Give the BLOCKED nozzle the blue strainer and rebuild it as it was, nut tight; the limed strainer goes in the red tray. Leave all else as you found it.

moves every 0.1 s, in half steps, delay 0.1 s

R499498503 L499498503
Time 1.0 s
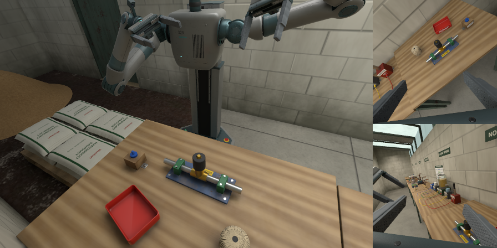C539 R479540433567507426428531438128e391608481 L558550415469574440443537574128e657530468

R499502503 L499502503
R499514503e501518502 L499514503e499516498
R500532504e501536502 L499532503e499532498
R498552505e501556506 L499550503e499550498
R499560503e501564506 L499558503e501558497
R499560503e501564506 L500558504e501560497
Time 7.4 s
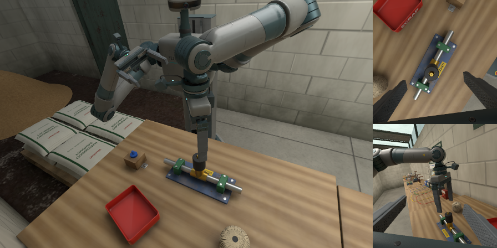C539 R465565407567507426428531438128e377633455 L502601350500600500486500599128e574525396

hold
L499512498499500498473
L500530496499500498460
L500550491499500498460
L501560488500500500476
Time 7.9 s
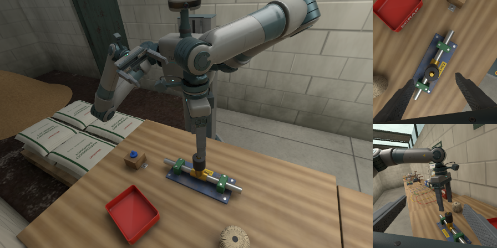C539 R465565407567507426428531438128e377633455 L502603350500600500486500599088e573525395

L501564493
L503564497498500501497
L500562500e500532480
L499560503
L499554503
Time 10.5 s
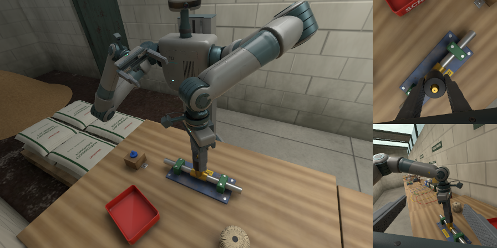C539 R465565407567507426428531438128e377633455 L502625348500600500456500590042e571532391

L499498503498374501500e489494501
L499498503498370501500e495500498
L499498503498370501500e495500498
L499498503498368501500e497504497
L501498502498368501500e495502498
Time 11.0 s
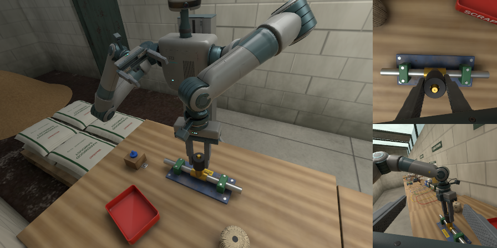C539 R465565407567507426428531438128e377633455 L502625348501600500403501523042e570530392

L501498502498368501500e500508496
L501498502498368501500e495500498
L501498502498368501500e498506496
L501498502498368501500e493498499
L501498502497368499500e498506496
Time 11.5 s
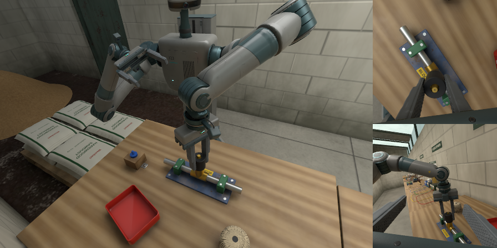C539 R464565407567507426428531438128e377633455 L502625348500600501424500435042e570530392

L501498502497368499500e493498499
L501498502497376499500
L501498502497410499500
hold
hold
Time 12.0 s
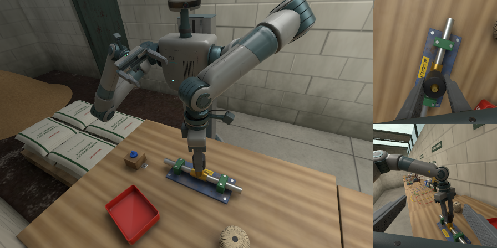C539 R464565407567507426428531438128e377633455 L502625348500600500496500400042e569528392

hold
hold
hold
L501498502497500499511
hold
hold
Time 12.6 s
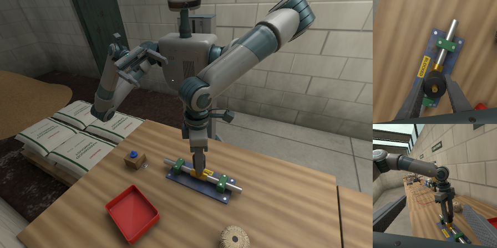C539 R464565407567507426428531438128e377633455 L502625348500600500501500400053e569527393

hold
L499498503500524500500e503516492
L501498502500568500500
L501498502500610500500e518538481
L501498502500634500500
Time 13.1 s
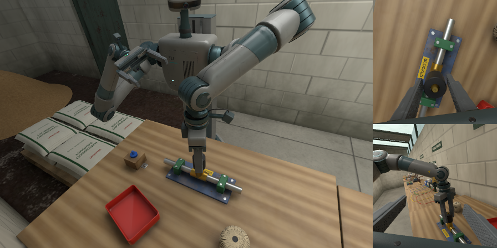C539 R464565407567507426428531438128e377633455 L502625348500600500488500401053e570529392

L501498502499642498500e519544478
L499498503499644498500
L499498503500644500500
L499498503502646499500e512540483
L501498502500646500500
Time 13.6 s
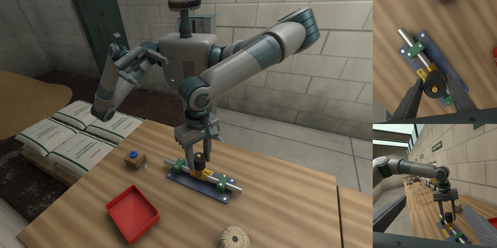C539 R465565407567507426428531438128e377633455 L502625348500600500411500455053e574536389

L501498502500646500500e510538484
L501498502500644500500
L499498503500644500500e507534486
L499498503499644498500
L499498503500646500500e503532488
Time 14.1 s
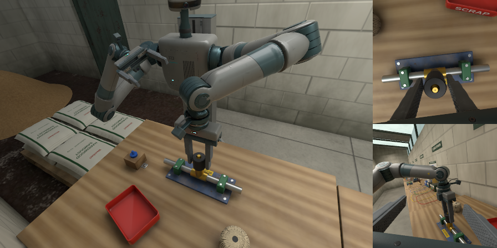C539 R465565407567507426428531438128e377633455 L502624348500600500416500554053e577543387

L501498502500646500500
L502498504502646499500e504532489
L501498502499644498500
L499498503500644500500e499530489
L499498503500646500500
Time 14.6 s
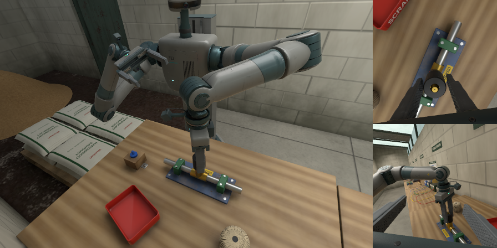C539 R465565407567507426428531438128e377633455 L502625348500600500503500600053e578548385

L499498503502646499500e499530489
L499498503500644500500
L499498503499642498500e496508495
L501498502499640498500
L499496503499642498500
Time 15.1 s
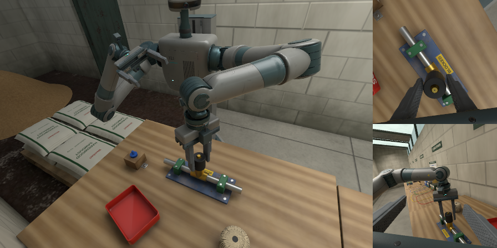C539 R465565407567507426428531438128e377633455 L502625348500600500587500549053e579552384

L499496503500644500500
L499498503502644499500
L501498502502624499500
L499498503500582500500
hold
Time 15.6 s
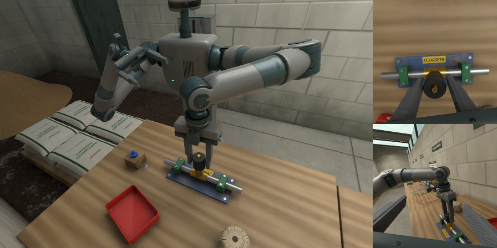C539 R465565407567507426428531438128e377633455 L502625348500600500588500453053e579553384

hold
L501498502499502498480
hold
hold
hold
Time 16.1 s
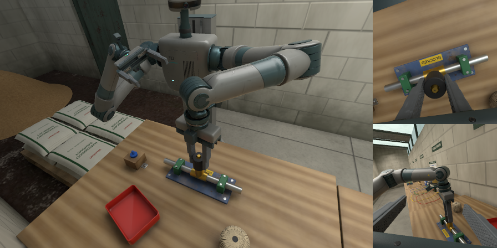C539 R465565407567507426428531438128e377633455 L502625348500600500579500438042e579553384

L499498503500480500500e492488501
L499498503500436500500e483454512
L499498503500394500500
L499498503500368500500
L501498502500358500500
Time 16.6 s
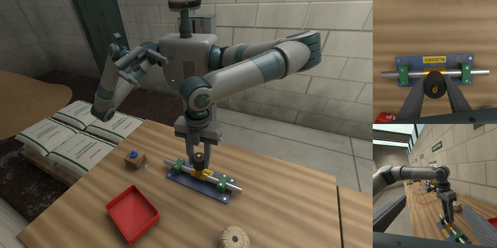C539 R465565407567507426428531438128e377633455 L502624348500600500596500472042e578548385

L501498502500356500500
L501498502500354500500e484472507
L501498502500354500500
L501498502500356500500e486480504
L501498502498360501500e488486503
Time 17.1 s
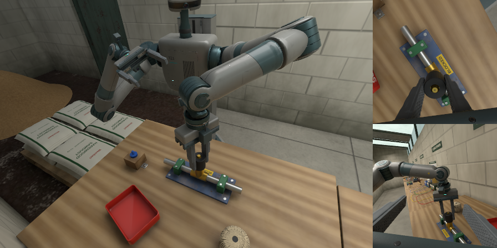C539 R464565407567507426428531438128e377633455 L502624348500600500574500567042e576540388

L501498502498364501500
L501498502498362501500e483480506
L501498502498358501500
L501498502498356501500
L501498502498356501500e475466512
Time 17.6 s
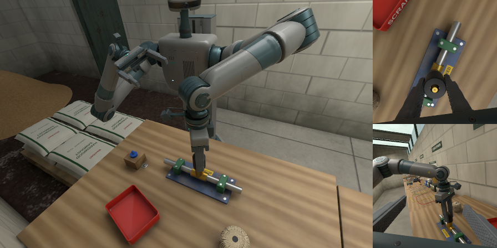C539 R464565407567507426428531438128e377633455 L502624348500600500484500599042e573535389

L501498502498356501500
L501498502498354501500e475470512
L501498502498354501500e480480509
L501498502497354499500e488492503
L501498502497354499500e493498499
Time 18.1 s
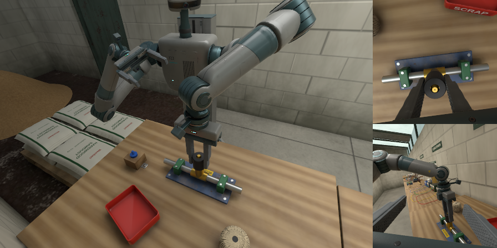C539 R464565407567507426428531438128e377633455 L502624348500600500407500537042e569528393

L501498502497354499500e495502498
L501498502497354499500e495502498
L501498502499354498500e493502499
L501498502499356498500e493500499
L501498502499356498500e492500497
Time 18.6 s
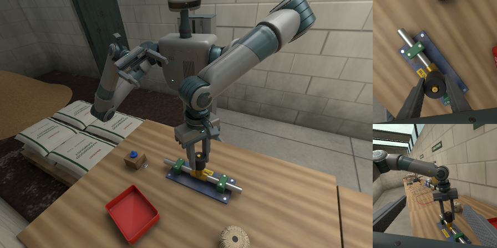C539 R465565407567507426428531438128e377633455 L502624348500600500421500438042e569528393

L499498503499354498500e494502496
L499498503499368498500e494502496
L499498503499408498500
hold
hold
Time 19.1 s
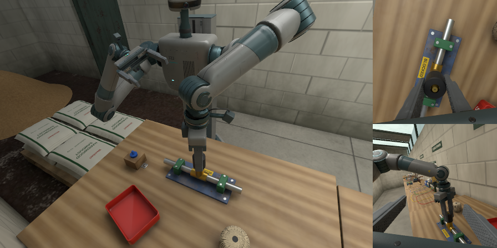C539 R465565407567507426428531438128e377633455 L502624348500600500497500400042e569528393

hold
hold
L501498502500500500511
hold
hold
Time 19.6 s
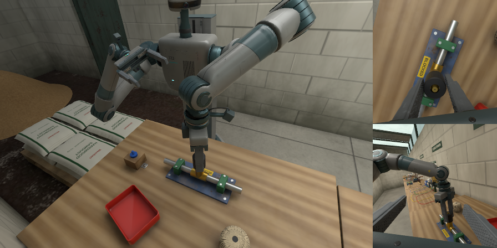C539 R465565407567507426428531438128e377633455 L502624348500600500501500400053e569527393

hold
L499498503499502498500
L499498503499532498500
L499498503499578498500e511528486
L499498503500616500500
L502498504500636500500
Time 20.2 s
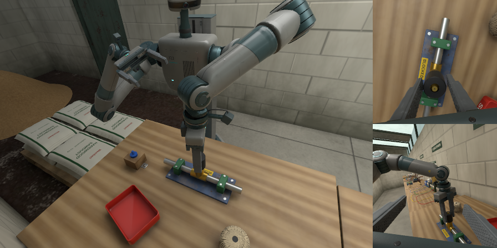C539 R464565407567507426428531438128e377633455 L502624348501600500477500403053e569528392

L501498502500642500500e520542482
L502498504500644500500
L501498502500646500500
L499498503500646500500e512538483
L499498503500646500500
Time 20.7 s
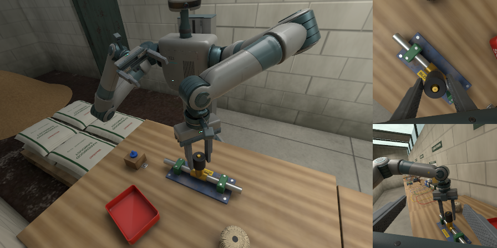C539 R465565407567507426428531438128e377633455 L502624348500600500405500469053e574536389

L499498503500644500500e508538483
L501498502500644500500
L501498502500644500500e507536486
L499498503499646498500
L499498503499646498500e503532488
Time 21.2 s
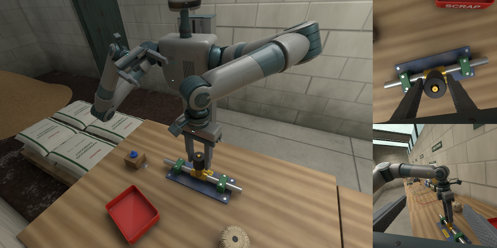C539 R465565407567507426428531438128e377633455 L502624348500600500424500565053e577543387

L499496503500646500500
L499498503502644499500e503532488
L501498502502644499500
L499498503500644500500e499528489
L499498503500646500500
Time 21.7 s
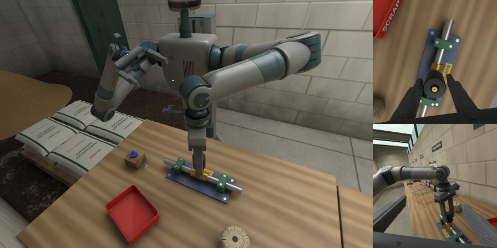C539 R465565407567507426428531438128e377633455 L502624348500600500517500598053e578548385

L499498503500646500500e500526491
L501498502499644498500
L501498502499642498500e494506496
L499498503499642498500
L499498503500642500500
